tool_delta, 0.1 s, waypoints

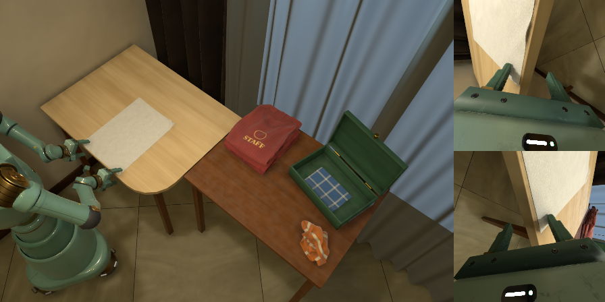R -530 1633 882, 50 65 58, 43 -76 48, 72. L -727 1634 1051, 51 64 57, -43 77 -48, 73. Base. Camera 1615, 1 84 54, 100 -2 0

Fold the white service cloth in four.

R500486484500500500499 L500512488499499499499 B500500500
